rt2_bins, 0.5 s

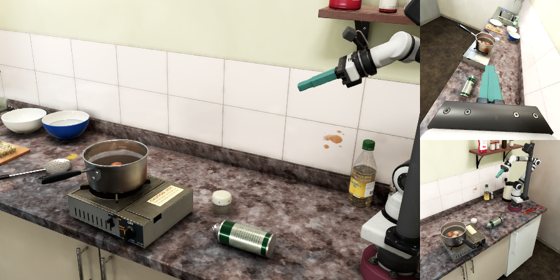R 282 74 466, 82 32 -47, 44 -88 18, 0. Camera -309 1016 774, 64 -66 -39, -71 -70 2

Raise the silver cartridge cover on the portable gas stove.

0 159 169 79 93 167 170 255
